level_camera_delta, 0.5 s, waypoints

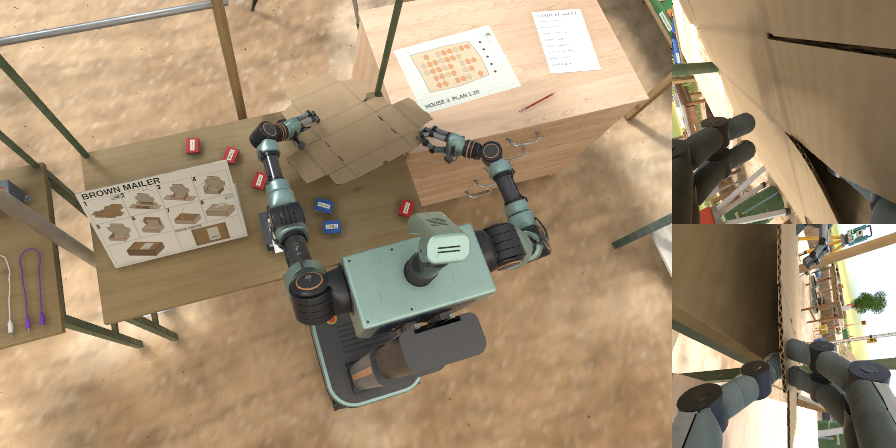R 379 1515 826, -87 31 39, -18 -92 34, 0, tips 0 -6 144, 12 8 146, -12 8 146. L 1 1563 892, 61 59 53, -51 80 -31, 43, tips 0 31 145, 12 -30 147, -12 -30 147. Base. Camera 1601, 6 95 32, 100 -6 0

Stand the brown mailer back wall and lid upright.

R502534492514500504500t500515492i500487494m500487494 L512500500505504499501t500500500i500500500m500500500 B500500500
